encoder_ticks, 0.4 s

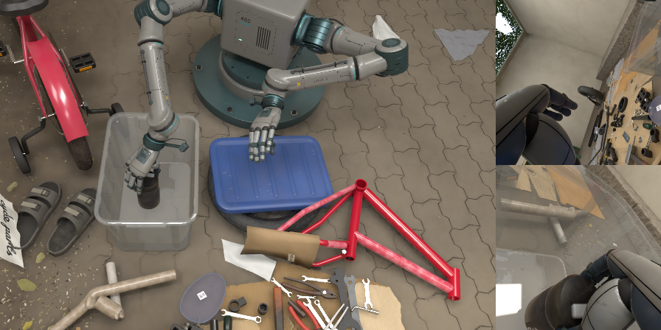R joints 112 14 45 69 74 55 -121, 708 -93 143, 0 -1 -100, 97 -22 0, 61, tips 17 8 123, 21 85 123, 4 83 123, -12 78 120, -27 80 107. L joints 141 58 43 134 1 87 -132, 564 217 315, 57 45 -68, -81 23 -53, 93, tips 16 10 122, 22 -104 119, 4 -106 122, -12 -106 119, -29 -102 98. Torso joints 18. Camera 1338 400 1408, -54 -16 -82, -40 91 9
3328,2204,2559,2835,2887,2677,669,61,17,8,123,21,85,123,4,83,123,-12,78,120,-27,80,107,3652,2711,2536,3576,2056,3035,545,93,16,10,122,22,-104,119,4,-106,122,-12,-106,119,-29,-102,98,18

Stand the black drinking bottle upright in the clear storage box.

3298,2197,2550,2826,2866,2652,703,46,18,49,111,20,63,122,5,66,120,-12,78,120,-27,80,107,3691,2825,2562,3551,2246,2975,506,93,15,11,122,22,-104,119,4,-106,123,-12,-106,119,-29,-102,98,18
